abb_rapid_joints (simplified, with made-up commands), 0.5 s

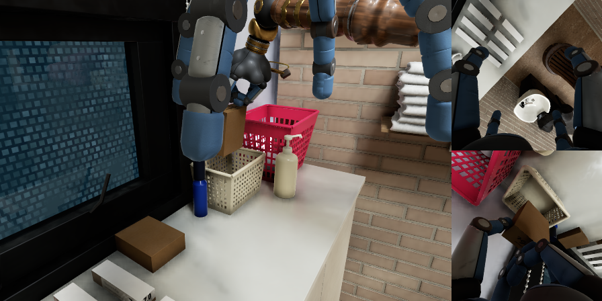R joints -31 101 87 59 92 77 63, 974 -204 1380, 39 -1 -92, 2 100 -1, 100, tips 0 -56 184, -26 0 110, 0 64 184, 14 0 140. L joints 59 114 -70 101 -62 104 -40, 615 287 1518, 0 0 -100, 0 -100 0, 195, tips 0 110 179, 110 0 179, 0 -110 179, -110 0 179. Torso joints 517. Camera 522 516 1561, 52 -78 -34, -83 -55 0
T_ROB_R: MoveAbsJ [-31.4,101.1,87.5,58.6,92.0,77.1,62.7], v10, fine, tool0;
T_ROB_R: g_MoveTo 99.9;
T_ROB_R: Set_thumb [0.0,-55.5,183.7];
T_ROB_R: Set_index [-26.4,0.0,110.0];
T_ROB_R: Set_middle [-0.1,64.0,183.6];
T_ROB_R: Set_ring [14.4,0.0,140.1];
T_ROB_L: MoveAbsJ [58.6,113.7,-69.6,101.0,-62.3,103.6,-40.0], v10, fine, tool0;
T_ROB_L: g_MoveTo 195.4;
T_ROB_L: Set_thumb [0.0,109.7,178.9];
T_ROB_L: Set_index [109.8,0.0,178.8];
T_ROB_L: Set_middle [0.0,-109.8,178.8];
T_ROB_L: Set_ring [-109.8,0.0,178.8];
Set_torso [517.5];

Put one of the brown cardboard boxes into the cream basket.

T_ROB_R: MoveAbsJ [-24.6,100.6,88.4,47.4,93.1,76.0,65.7], v100, fine, tool0;
T_ROB_R: g_MoveTo 85.4;
T_ROB_R: Set_thumb [0.0,-49.6,182.7];
T_ROB_R: Set_index [-25.9,0.0,113.7];
T_ROB_R: Set_middle [-0.3,55.9,182.6];
T_ROB_R: Set_ring [18.3,0.0,133.2];
T_ROB_L: MoveAbsJ [58.8,113.7,-69.5,101.1,-62.2,103.6,-40.0], v10, fine, tool0;
